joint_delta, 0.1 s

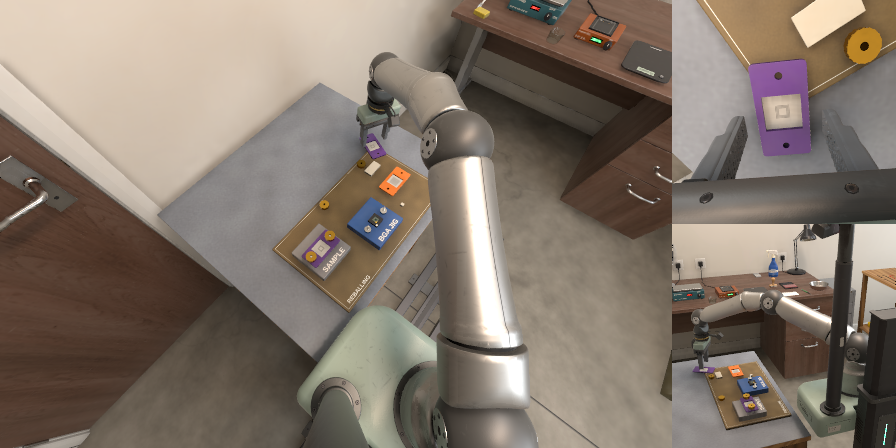R joints -39 68 15 49 -15 65 -12, 543 494 50, 0 0 -100, -89 46 0, 62. Torso joints 491. Base. Camera -19 189 722, 35 28 -90, 63 -78 0

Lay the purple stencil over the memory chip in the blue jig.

R500504500499500496500500
